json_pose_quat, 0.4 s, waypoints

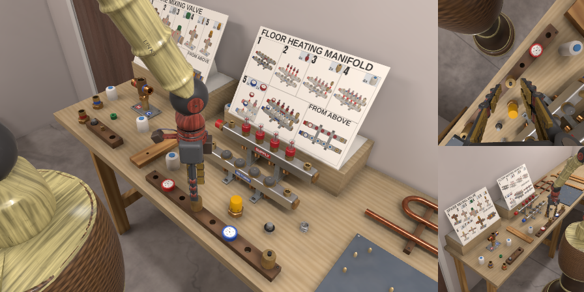R 322 -273 116, 0 0 -100, 93 36 0, 47. Base. Camera -201 -558 760, 70 29 -65, 38 -92 0
{"arm": {"position": [0.322, -0.273, 0.116], "rotation": [0.001, -0.564, -0.826, -0.002], "gripper": 0.047}, "base": [0.000, 0.000, 0.000]}

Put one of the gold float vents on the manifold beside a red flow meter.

{"arm": {"position": [0.322, -0.275, 0.062], "rotation": [-0.002, -0.534, -0.846, 0.000]}}
